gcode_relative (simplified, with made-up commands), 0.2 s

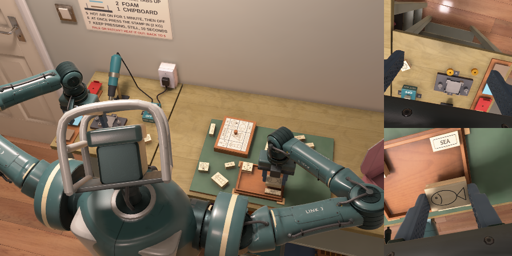R 376 -297 72, 0 -1 -100, 1 -100 1, 51. L 343 309 238, 0 0 -100, 0 100 0, 110. Base. Camera -354 -290 1183, 61 22 -77, 27 -96 -6

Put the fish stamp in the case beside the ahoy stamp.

T1 G91 G1 X0.0 Y0.2 Z-1.6 A0.0 B0.0 C0.0 S45.7
